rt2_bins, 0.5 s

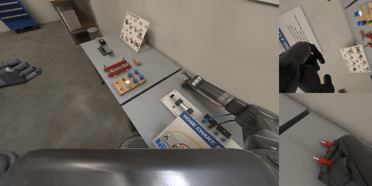R 576 -386 2, 22 21 -95, 70 -71 0, 2, tips 18 34 106, 19 57 107, 6 45 63, -10 42 56, -22 41 51. L 373 450 368, 96 -2 -28, 0 100 -6, 16, tips 17 -26 106, 17 -69 108, 6 -44 74, -10 -40 66, -21 -39 60. Base. Head 0 56. Camera 67 1 641, 55 0 -84, 0 -100 0

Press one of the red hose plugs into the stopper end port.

0 127 127 184 83 122 168 255 126 120 133 126 135 135 128 128 127 128 129 127 128 129 127 128 128 128 128 128 128 214 128 128 128 128 128 128 128 128 128 128 128 128 128 128 128 128 128 128 128 128
